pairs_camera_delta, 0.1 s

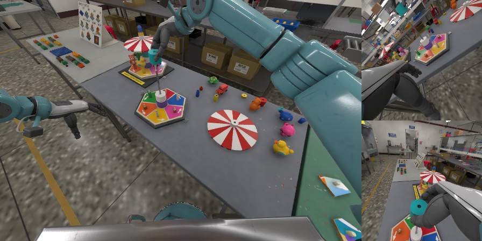R -93 -244 444, -55 64 54, -30 -76 58, 38, tips 16 19 124, 21 72 125, 4 72 125. L -342 14 461, 0 61 79, -47 70 -54, 96, tips 15 12 123, 21 -106 124, 4 -106 125. Base. Camera 485, 0 -61 -79

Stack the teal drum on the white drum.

R: position x=-5 y=+1 z=+8 rotation rx=+0.0 ry=+1.2 rz=+1.6 grip=-15 thumb thumb_x=+3 thumb_y=+28 thumb_z=-7 index index_x=-1 index_y=-19 index_z=-5 middle middle_x=+1 middle_y=-11 middle_z=-4 | L: position x=+0 y=+0 z=+0 | base forward=+0 left=+0 turn_left=+0.0
